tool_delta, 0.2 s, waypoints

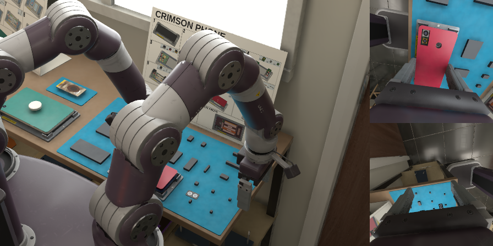R 172 964 825, 0 100 0, -54 1 -84, 94. L -95 1022 959, 0 100 0, 55 0 84, 75. Base. Camera 1066, 1 67 74, 100 -1 0

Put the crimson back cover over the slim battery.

R500500500500500501501 L500500506500499499497 B500499500
